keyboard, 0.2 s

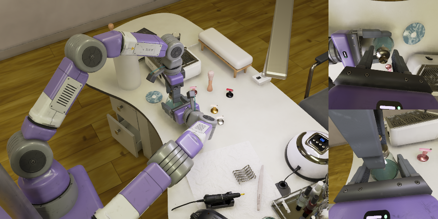R -11 908 886, -48 27 83, 86 0 51, 73. L -11 861 880, 0 100 0, -39 0 92, 50. Camera 939, -4 73 68, 100 5 0

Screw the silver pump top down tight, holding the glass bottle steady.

R> x24 L> r1 x27
